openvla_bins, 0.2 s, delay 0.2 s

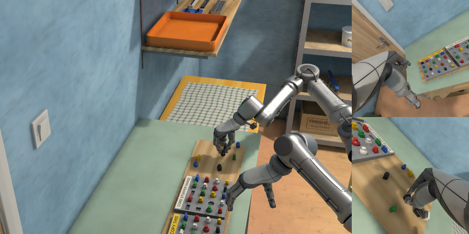R 203 142 1984, -1 86 51, -100 2 -5, 1, tips 16 38 134, 17 63 136, 7 47 80, -11 44 71. L 219 247 1340, 0 87 50, 100 1 -2, 104, tips 9 10 133, 25 -112 135, 6 -113 135, -11 -113 131. Base. Camera 1164, 1 -86 -50

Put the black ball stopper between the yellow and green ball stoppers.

125 126 111 128 126 127 0 128 129 128 128 126 128 128 128 127 128 128 128 128 128 128 128 128 128 255 128 128 128 128 128 128 128 128 128 128 128 128 128 128 128
